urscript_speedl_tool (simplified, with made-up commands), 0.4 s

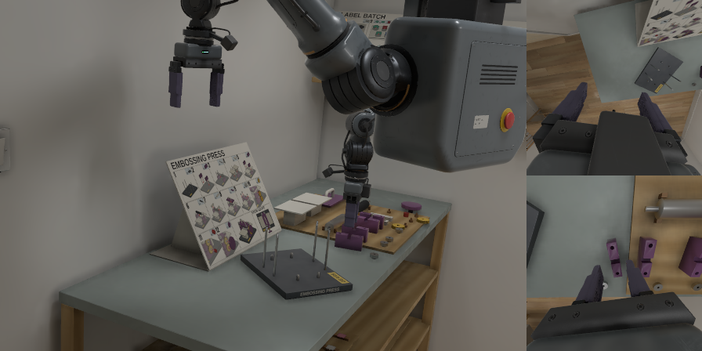R 301 521 1730, 0 100 0, 30 -1 95, 42. L -136 159 1340, 0 100 0, 75 0 66, 94. Base. Camera 1459, 2 23 97, 100 -8 0

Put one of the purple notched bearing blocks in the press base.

right: speedl(in_tool([-0.002, 0.001, 0.036, 0.01, -0.01, 0.01]), a=5)
right: rq_move(140)
left: speedl(in_tool([0.000, 0.000, 0.000, 0.00, 0.00, 0.00]), a=5)
left: rq_move(0)
set_base([0.000, 0.000, 0.000])
